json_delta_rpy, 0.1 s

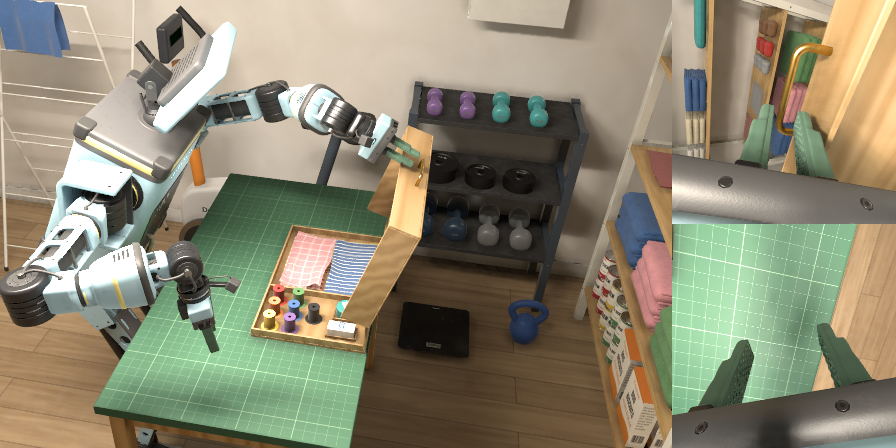R 383 -460 183, 22 1 -98, 41 -91 9, 60. L 765 -8 442, 90 1 -44, -44 0 -90, 20. Base. Camera 796 -1520 1280, -11 81 -57, 98 17 4

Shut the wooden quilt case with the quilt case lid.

{"left": {"position": {"x": 1.1, "y": 0.1, "z": -0.3}}}
